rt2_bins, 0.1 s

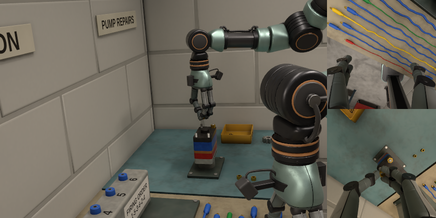R 477 -484 167, 0 0 -100, -36 93 0, 0, tips 0 -11 145, 12 7 146, -12 5 146. L 545 237 162, 0 0 -100, 0 -100 0, 126, tips 0 75 145, 12 -74 147, -12 -74 147. Base. Camera 789 687 521, -15 -95 -26, -98 18 -8

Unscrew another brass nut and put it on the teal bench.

0 118 137 126 128 128 106 255 128 128 128 128 128 128 128 128 128 128 128 128 128 128 128 0 128 128 128 128 128 128 128 128 128 128 128 128
